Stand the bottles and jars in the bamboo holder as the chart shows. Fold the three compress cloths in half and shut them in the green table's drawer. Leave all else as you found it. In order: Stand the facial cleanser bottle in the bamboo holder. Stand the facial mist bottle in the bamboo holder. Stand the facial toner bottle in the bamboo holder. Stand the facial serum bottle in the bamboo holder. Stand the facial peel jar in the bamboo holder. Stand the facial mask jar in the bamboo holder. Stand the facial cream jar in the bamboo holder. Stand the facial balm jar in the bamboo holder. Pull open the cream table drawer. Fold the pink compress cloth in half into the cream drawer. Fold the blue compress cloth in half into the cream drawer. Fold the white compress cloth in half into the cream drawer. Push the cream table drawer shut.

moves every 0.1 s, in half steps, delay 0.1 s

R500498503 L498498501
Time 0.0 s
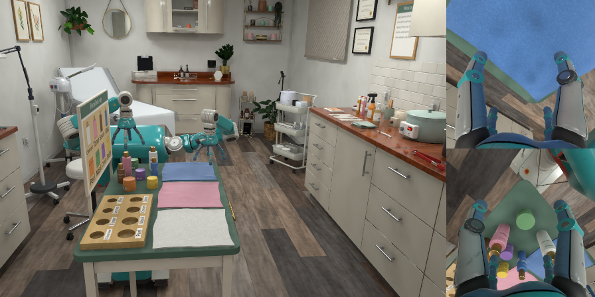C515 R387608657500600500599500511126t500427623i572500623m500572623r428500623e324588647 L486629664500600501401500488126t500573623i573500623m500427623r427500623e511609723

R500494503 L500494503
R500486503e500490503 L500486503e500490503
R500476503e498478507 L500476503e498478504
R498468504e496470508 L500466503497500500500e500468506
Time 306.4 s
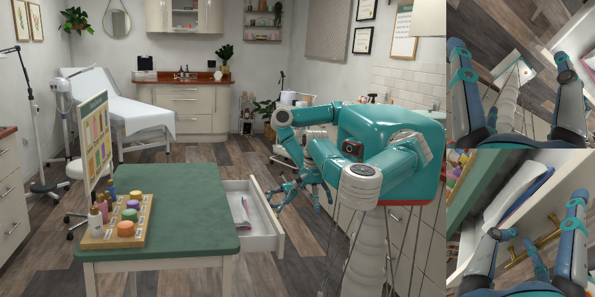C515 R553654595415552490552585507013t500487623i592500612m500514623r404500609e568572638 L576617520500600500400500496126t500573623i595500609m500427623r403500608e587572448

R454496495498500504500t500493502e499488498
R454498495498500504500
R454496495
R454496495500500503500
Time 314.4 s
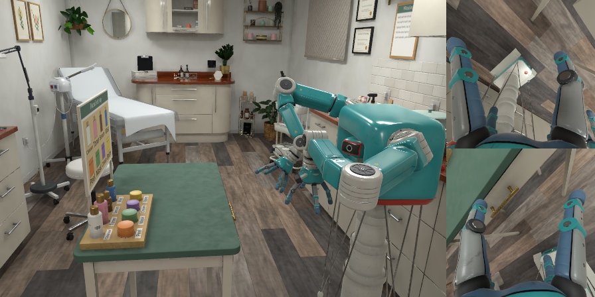C515 R555632607440580493579560510126t500427624i590500614m500572623r404500609e574537660 L576617520500600500400500496126t500573623i595500609m500427623r403500608e587572448

R529458531502500475500
R526464528503500479500
R521470522503500482500
R514478514503500487500
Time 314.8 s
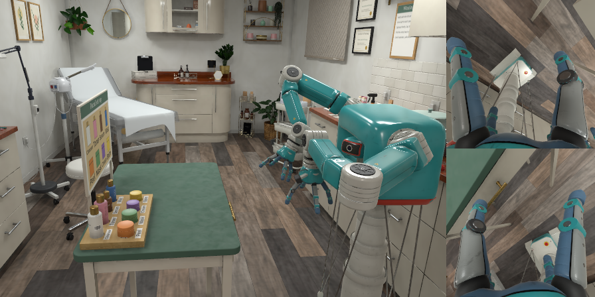C515 R561624613454589494588546511126t500427624i590500614m500572623r404500609e581526667 L576617520500600500400500496126t500573623i595500609m500427623r403500608e587572448

R508484509501500492500
hold
R501496502
hold
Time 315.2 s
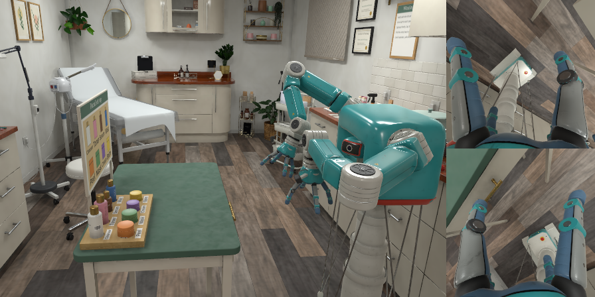C515 R562623614458590494590543511126t500427624i590500614m500572623r404500609e583523668 L576617520500600500400500496126t500573623i595500609m500427623r403500608e587572448

hold
hold
hold
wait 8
Ri504500497
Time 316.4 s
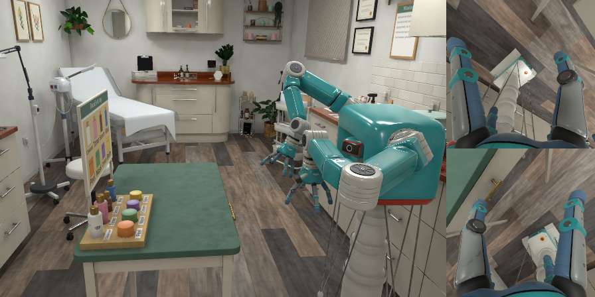C515 R562623614458590494590543511126t500427624i590500614m500572623r404500609e583523668 L576617520500600500400500496126t500573623i595500609m500427623r403500608e587572448

hold
hold
Ri503500497
Ri503500497
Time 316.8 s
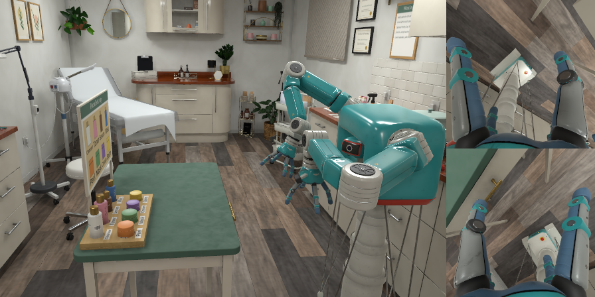C515 R562623614458590494590543511126t500427624i593500611m500572623r404500609e583523668 L576617520500600500400500496126t500573623i595500609m500427623r403500608e587572448

Ri503500497
Ri502500498
hold
hold
